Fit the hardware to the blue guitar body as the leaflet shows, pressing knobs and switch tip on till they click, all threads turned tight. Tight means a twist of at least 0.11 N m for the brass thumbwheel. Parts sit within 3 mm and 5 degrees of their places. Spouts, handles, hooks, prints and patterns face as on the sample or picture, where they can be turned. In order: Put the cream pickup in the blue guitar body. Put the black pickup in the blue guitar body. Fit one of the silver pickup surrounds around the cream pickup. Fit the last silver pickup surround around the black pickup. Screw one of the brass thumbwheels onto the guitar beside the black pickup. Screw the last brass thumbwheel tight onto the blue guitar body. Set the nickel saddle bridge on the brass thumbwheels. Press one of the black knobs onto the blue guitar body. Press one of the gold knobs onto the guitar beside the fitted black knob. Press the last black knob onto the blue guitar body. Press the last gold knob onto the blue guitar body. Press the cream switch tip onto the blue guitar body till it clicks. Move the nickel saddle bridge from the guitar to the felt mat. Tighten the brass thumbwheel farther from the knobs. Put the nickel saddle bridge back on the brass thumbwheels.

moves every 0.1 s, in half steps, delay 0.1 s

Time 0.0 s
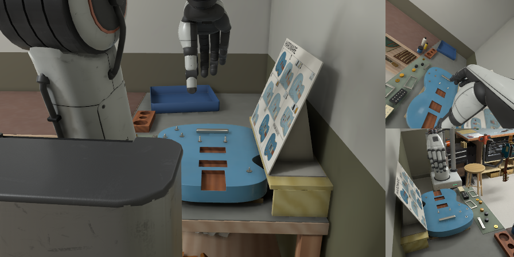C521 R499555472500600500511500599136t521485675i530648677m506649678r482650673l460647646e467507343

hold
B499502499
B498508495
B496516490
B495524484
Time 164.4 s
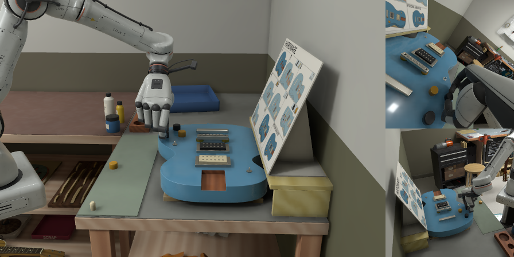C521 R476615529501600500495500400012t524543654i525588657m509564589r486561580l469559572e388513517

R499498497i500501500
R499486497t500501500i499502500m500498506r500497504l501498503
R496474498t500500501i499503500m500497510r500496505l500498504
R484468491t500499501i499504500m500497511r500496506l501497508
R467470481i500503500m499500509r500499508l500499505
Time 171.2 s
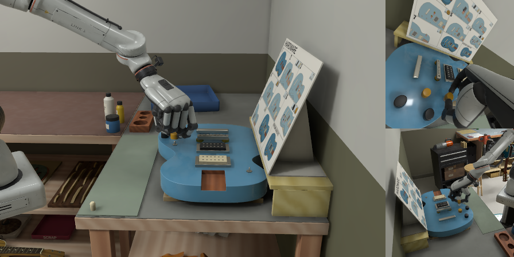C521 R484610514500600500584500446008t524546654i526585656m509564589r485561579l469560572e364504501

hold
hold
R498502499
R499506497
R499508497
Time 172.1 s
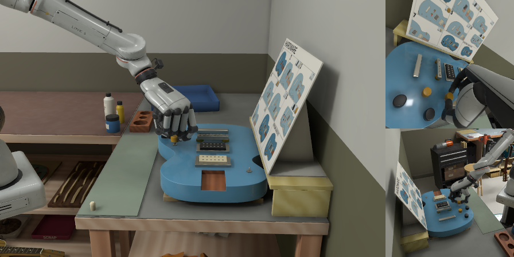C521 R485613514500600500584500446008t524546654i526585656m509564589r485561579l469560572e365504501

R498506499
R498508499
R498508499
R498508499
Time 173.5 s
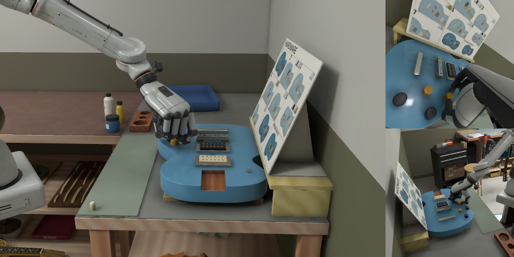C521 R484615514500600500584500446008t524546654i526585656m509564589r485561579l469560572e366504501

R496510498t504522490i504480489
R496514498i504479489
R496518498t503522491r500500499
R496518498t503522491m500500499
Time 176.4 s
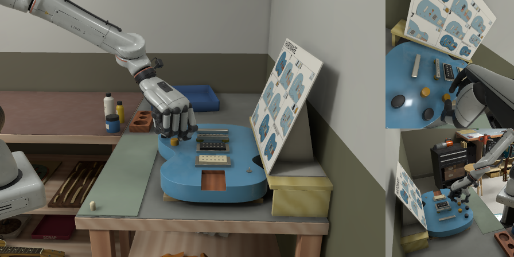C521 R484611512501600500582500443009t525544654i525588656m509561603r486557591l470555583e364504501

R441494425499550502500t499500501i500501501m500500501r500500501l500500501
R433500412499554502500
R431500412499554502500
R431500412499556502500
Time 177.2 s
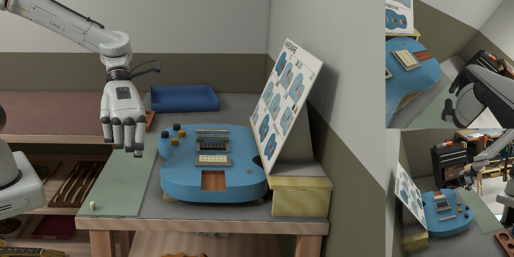C521 R458609479502600501520501402008t524546655i525588657m509561605r486557594l469555585e352503497

R431502412497556503500
R431502412497556503500
R434506415498556504500
R452526436498550504500
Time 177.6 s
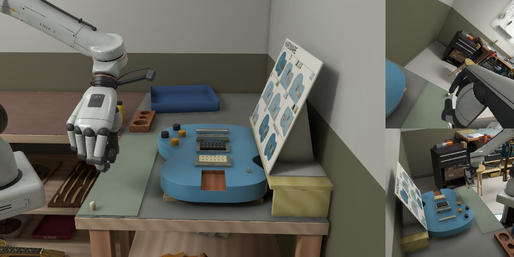C521 R444609460502600501479501402008t524546655i525588657m509561605r486557594l469555585e350503497

R469548461497542503500
R486550483497530503500
R495538496497520503500
R498524499497512501500
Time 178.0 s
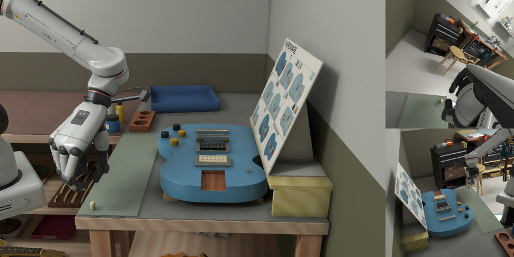C521 R436616451501600501450501413008t524546655i525588657m509561605r486557594l469555585e358503496

R500514500
R498506499
R498504499
hold
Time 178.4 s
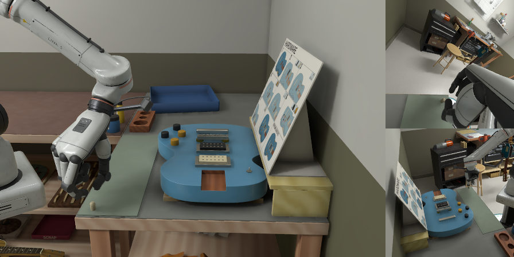C521 R436620451501600499446500416008t524546655i525588657m509561605r486557594l469555585e362503496

hold
hold
R499510502
R499520502
R499526502
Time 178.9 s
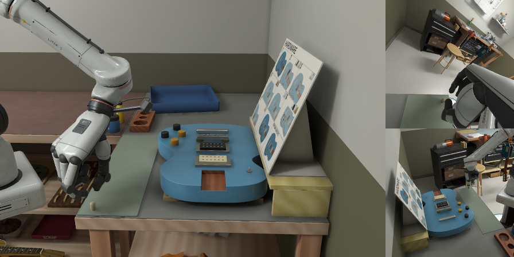C521 R436621451501600499446500416008t524546655i525588657m509561605r486557594l469555585e363503495

R500524500
R502522501
R500522500
R499520502
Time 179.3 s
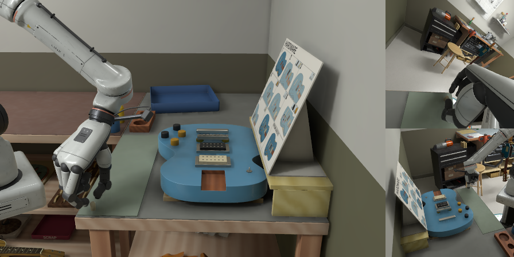C521 R436627451501600499446500416008t524546655i525588657m509561605r486557594l469555585e366504495

R497516501t500503500i500497500
R498512499t500505500i500495500
R500506500i500495500
Rt500503500i501495500
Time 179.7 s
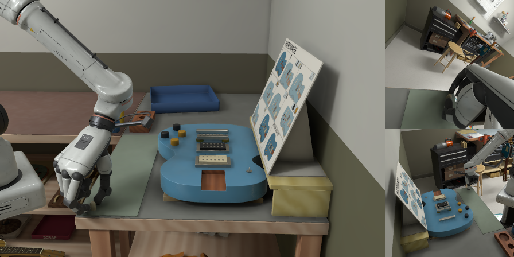C521 R436631451501600499446500416004t524548655i525586657m509561605r486557594l469555585e368504495

Rt500503500i501495500
Rt500498499i500499499
Rt500502498i500497498m500500499r500500499l501500498
Rt501507496i501493496m500500496r500500496l501501496
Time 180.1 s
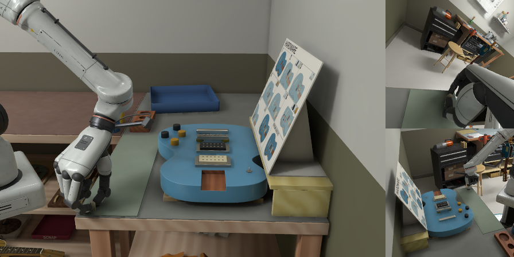C521 R436631451501600499446500416000t524550655i526582657m509561605r486557594l469555585e369504495

Rt502510495i502491495m500500495
Rm500500495r500500496l501501496
Rt501509497i501491496m500500495r500500496l501501496
R498498499m500500496r500500496
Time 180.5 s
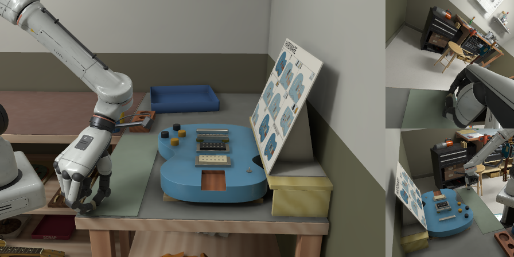C521 R436631451501600499446500416000t525552653i526580656m509561600r486557589l470556581e369504495

R498488499m500500496r500501496l500501497
R500474500500498500500i502491496m500500496r500501496l500501497
R500450500500492500500m500500496r500501496l500501497
R502428501499486502500m500501496r499501496l500501497
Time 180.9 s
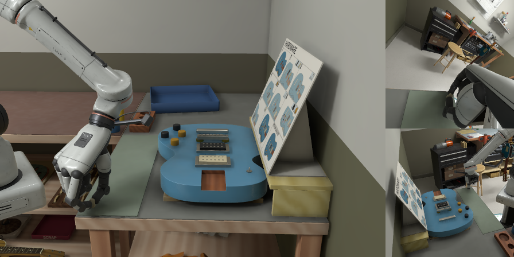C521 R436628451501600499447500415000t524552653i526580656m509562594r486558584l470558576e367504495

R512412503499484502500
R527412507499482502500m500502498r499502498l500501498
R558432512497480501500
R582464516497480501500
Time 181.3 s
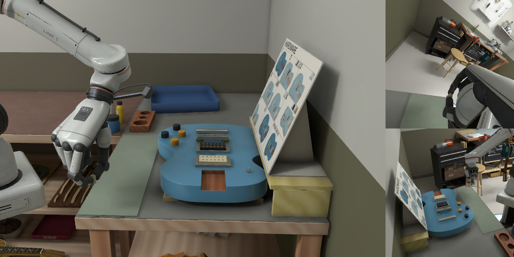C521 R439611451500600499457499410000t524552654i526580656m509563590r486559580l469559573e356503496

R599486519499480502500t502509497m500500499r500502499
R604496521500480500500
R603500523498480499500
R602500522498480499500
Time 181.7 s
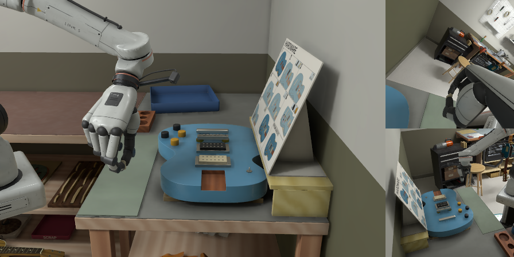C521 R458606455499600498470498405000t524552654i526580656m509564589r486561579l469559572e368504496

R604500521499478497500
R604502521499478497500
R602502522499480497500
R602500522500480496500
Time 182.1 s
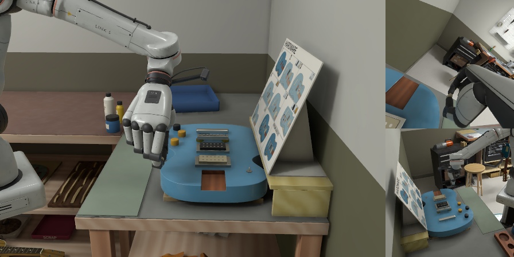C521 R480606459499600496485496401000t524552654i526580656m509564589r486561579l469559572e384509497

R602500520500478496500
R602500520499478497500
R602500520499480497500
R602500520500480496500
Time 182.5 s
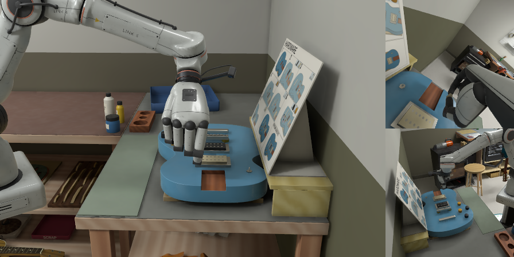C521 R502605464499600495500495400000t524552654i526580656m509564589r486561579l469559572e398516498

R602500520498478495500
R596500520498480495500
R583500519499482497500
R566504513499486497500
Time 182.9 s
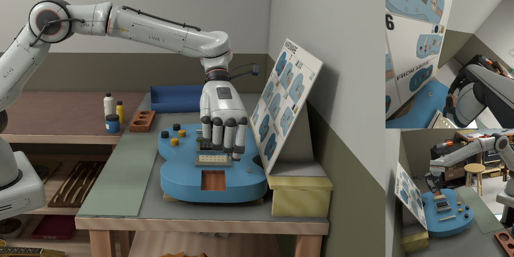C521 R524605468500600494514494401000t524552654i526580656m509564589r486561579l469559572e412527500

R538512508500490496500
R514520504500492496500
R502516501t503509496i501491495
R499510502
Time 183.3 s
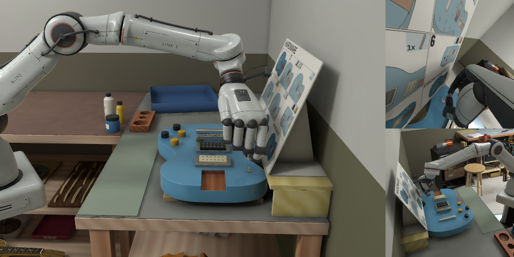C521 R533608470501600494522494403000t524552654i526580656m509564589r486561579l469559572e418533500

R499506502
R499504502
hold
hold
